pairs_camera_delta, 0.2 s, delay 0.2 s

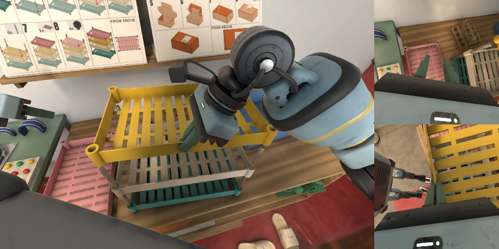R -5 43 333, -49 66 57, -15 -71 69, 3. L -404 -30 431, 11 12 99, 98 13 -13, 35. Base. Head 15 46. Camera 623, 0 -70 -72

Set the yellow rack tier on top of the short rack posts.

R: position x=-3 y=+12 z=+3 rotation rx=+1.0 ry=-0.3 rz=-0.3 grip=-3 | L: position x=+0 y=+0 z=+0 | base forward=+0 left=+0 turn_left=+0.0
